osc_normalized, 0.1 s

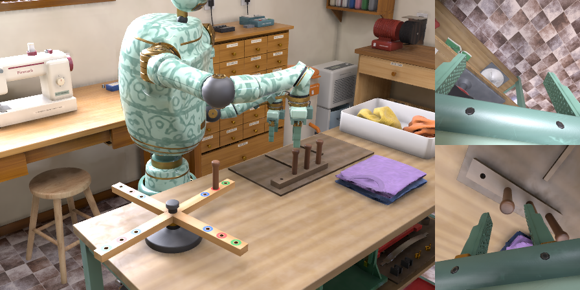R 530 -217 946, 1 -1 -100, -17 99 -1, 46. L 377 339 735, 0 0 -100, 0 100 0, 110. Base. Camera 665 -1674 1552, -24 89 -40, 97 26 0

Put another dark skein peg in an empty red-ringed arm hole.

[0.000, 0.000, -0.031, 0.000, 0.000, 0.000, 0.16, 0.000, 0.000, 0.000, 0.000, 0.000, 0.000, -1.00, 0.000, 0.000, 0.000]
